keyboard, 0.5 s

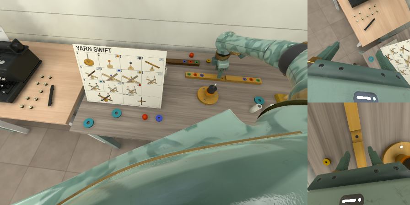R 384 577 507, 26 97 -2, -8 0 -100, 54. L -501 304 134, -35 86 36, 73 1 69, 110. Base. Camera 637, 0 89 47, 100 0 0

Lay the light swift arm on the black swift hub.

R> d1 f8 w3 e2
